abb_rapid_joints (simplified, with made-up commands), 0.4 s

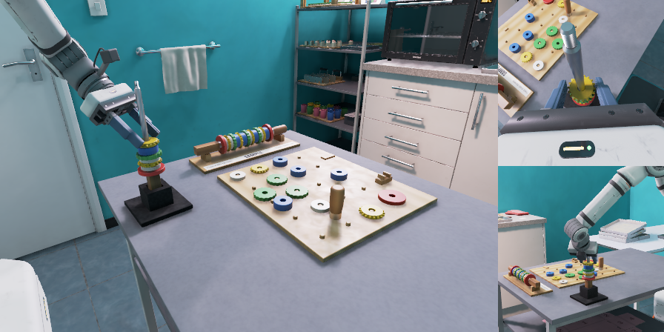R joints -60 29 106 -43 72 -43, 413 322 173, 43 -56 -71, -79 -61 0, 50. Torso joints 443. Base. Camera 227 -328 389, 51 75 -42, 81 -58 -4
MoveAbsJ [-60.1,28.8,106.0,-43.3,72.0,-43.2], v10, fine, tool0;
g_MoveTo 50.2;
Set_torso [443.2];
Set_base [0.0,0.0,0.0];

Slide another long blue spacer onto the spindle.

MoveAbsJ [-60.0,29.0,106.1,-43.3,71.7,-42.9], v10, fine, tool0;
g_MoveTo 65.2;
Set_base [0.2,0.0,0.0];
